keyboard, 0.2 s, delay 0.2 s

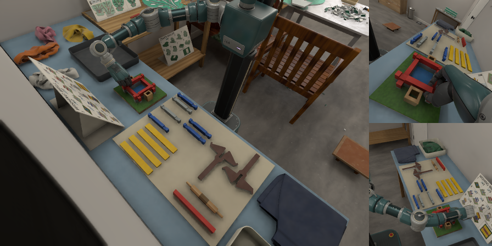R -266 767 791, 16 97 17, 72 0 -70, 5, tips 15 32 124, 16 60 125, 6 44 72, -10 40 64, -22 39 58. Base. Camera 835, 5 82 57, 100 -6 0

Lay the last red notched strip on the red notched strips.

> z5 thumb 0 -2 0 index 0 2 0
